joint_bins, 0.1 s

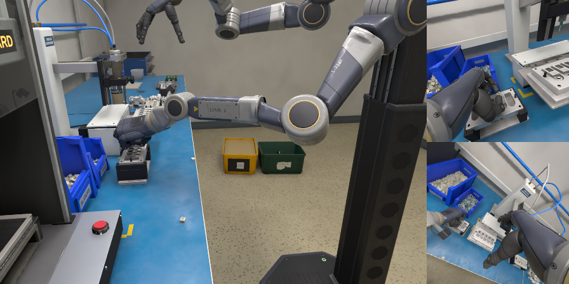R joints 24 86 -56 84 51 -99 45, 587 -112 365, 0 0 -100, 100 0 0, 96, tips 15 -12 123, 21 106 124, 4 106 125, -13 107 122, -28 104 102. L joints 11 46 -53 55 29 -29 41, 692 -2 78, 22 -48 -85, -97 -2 -25, 3, tips 18 -34 106, 18 -57 108, 7 -45 62, -10 -42 56, -22 -41 51. Torso joints 667. Camera 541 852 413, -10 -92 -37, -99 11 -1

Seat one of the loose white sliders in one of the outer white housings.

128 128 128 128 128 128 128 255 128 128 128 128 128 128 128 128 128 128 128 128 128 128 128 128 128 128 127 128 129 127 0 128 128 128 128 128 128 128 128 128 128 128 128 128 128 128 128
